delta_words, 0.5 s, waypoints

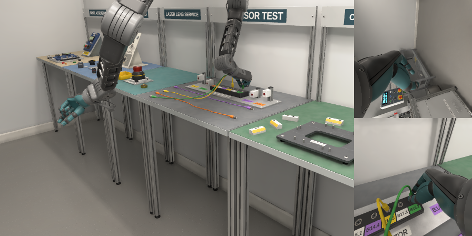R 321 471 1775, 4 82 57, 100 -2 -5, 0, tips 15 37 125, 16 58 127, 7 46 62, -10 43 55. L -470 439 1256, -67 58 -45, 56 0 -83, 15, tips 15 -26 124, 15 -68 126, 6 -44 75, -10 -40 66. Base. Camera 539, -2 34 94, 100 6 0

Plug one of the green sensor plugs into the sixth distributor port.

R left 2 down 10 tipaway 0t504534482i507463481m500500500r500500500 L right 0 close 1t500500500i500500500m500500500r500500499 B500500500
